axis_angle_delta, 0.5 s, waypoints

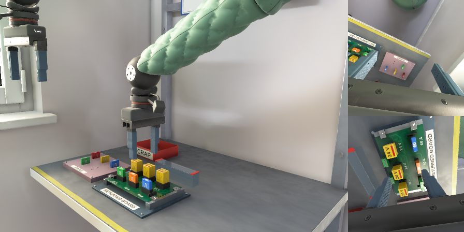R 596 -193 115, 0 0 -100, -97 23 0, 61. L 440 58 311, 0 0 -100, 0 100 0, 110. Camera 27 -640 342, 84 52 -18, 53 -85 1

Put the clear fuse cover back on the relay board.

right position: 11.8 -5.7 -0.5; rotation: -0.95 0.30 0.01 0.5; gripper: 7.0
left position: 0.1 0.0 0.0; rotation: 0.63 0.44 0.64 0.1
